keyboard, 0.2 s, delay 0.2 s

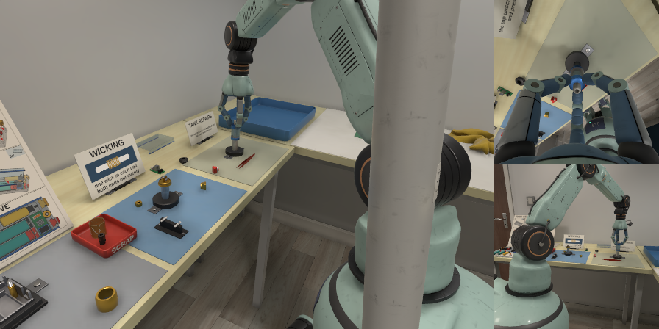R -16 305 912, -1 100 0, 95 1 -30, 20, tips 0 -17 146, 16 9 146, -16 11 146. Base. Camera 407, 3 44 90, 100 -6 0

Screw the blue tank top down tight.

> z4 thumb 0 -10 3 index 13 6 5 middle -11 8 4
